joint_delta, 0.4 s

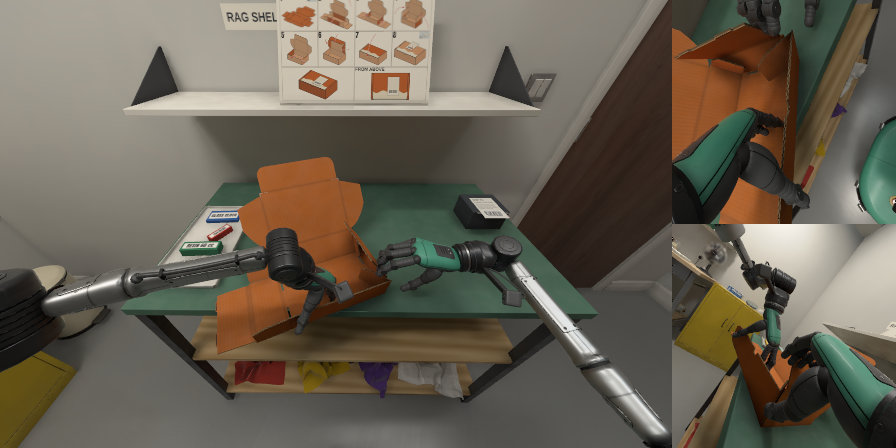R joints 21 37 -13 93 116 -77 -77, 445 -129 912, 2 68 -73, 4 73 68, 68, tips 15 4 124, 21 89 126, 5 85 125, -13 88 121, -28 91 108. L joints 72 41 -83 117 55 -76 44, 400 43 855, -23 16 -96, -80 52 28, 96, tips 16 12 123, 21 -106 124, 1 -119 123, -12 -107 121, -28 -105 102. Torso joints 257. Base. Head 0 33. Camera 136 -1 1321, 78 0 -63, 0 -100 0

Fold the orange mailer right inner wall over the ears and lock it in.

R511483456514441538518505t500500500i500500500m497511500r500503501l499500500 L497491495479528492480499t499500500i500500500m507529504r500500500l500500500 B500500500
